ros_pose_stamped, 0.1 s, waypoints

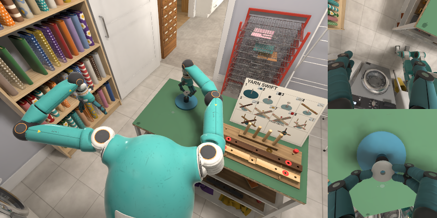R 653 -81 92, -2 -2 -100, -55 -83 3, 38, tips 0 -28 129, 12 27 130, -12 27 130. L 301 428 210, 0 0 -100, 0 -100 0, 126, tips 0 75 145, 12 -74 147, -12 -74 147. Base. Camera -248 -149 955, 64 17 -75, 21 -98 -5
right_pose: {position: {x: 0.6532, y: -0.0812, z: 0.0925}, orientation: {x: 0.957, y: -0.289, z: -0.008, w: 0.013}}
right_gripper: {position: 0.0383}
right_thumb: {thumb_x: 0.0000, thumb_y: -0.0284, thumb_z: 0.1295}
right_index: {index_x: 0.0115, index_y: 0.0269, index_z: 0.1304}
right_middle: {middle_x: -0.0115, middle_y: 0.0270, middle_z: 0.1304}
left_pose: {position: {x: 0.3012, y: 0.4277, z: 0.2103}, orientation: {x: 1.000, y: 0.001, z: 0.000, w: 0.000}}
left_gripper: {position: 0.1261}
left_thumb: {thumb_x: 0.0000, thumb_y: 0.0751, thumb_z: 0.1454}
left_index: {index_x: 0.0115, index_y: -0.0741, index_z: 0.1465}
left_middle: {middle_x: -0.0115, middle_y: -0.0741, middle_z: 0.1465}
base: {forward: 0.0000, left: 0.0000, turn_left: 0.000}

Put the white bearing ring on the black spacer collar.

right_pose: {position: {x: 0.6531, y: -0.0813, z: 0.0779}, orientation: {x: 0.957, y: -0.289, z: -0.007, w: 0.014}}
right_gripper: {position: 0.0234}
right_thumb: {thumb_x: 0.0000, thumb_y: -0.0183, thumb_z: 0.1246}
right_index: {index_x: 0.0115, index_y: 0.0198, index_z: 0.1282}
right_middle: {middle_x: -0.0115, middle_y: 0.0190, middle_z: 0.1274}
left_pose: {position: {x: 0.3012, y: 0.4279, z: 0.2106}, orientation: {x: 1.000, y: 0.001, z: 0.000, w: 0.000}}
base: {forward: -0.0004, left: -0.0002, turn_left: 0.000}
